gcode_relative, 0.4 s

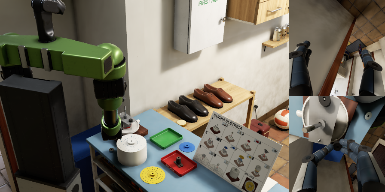R 590 15 1029, -1 1 -100, -99 12 2, 14, tips 0 -16 145, 12 15 146, -12 16 146. L 532 686 1112, 33 34 -88, -94 6 -33, 126, tips 0 75 145, 12 -74 147, -12 -74 147. Base. Camera -994 -765 2129, 82 30 -49, 34 -94 -2

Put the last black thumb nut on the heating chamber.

T1 G91 G1 X37.5 Y-8.8 Z-11.6 A0.0 B-0.1 C7.8 S0.6
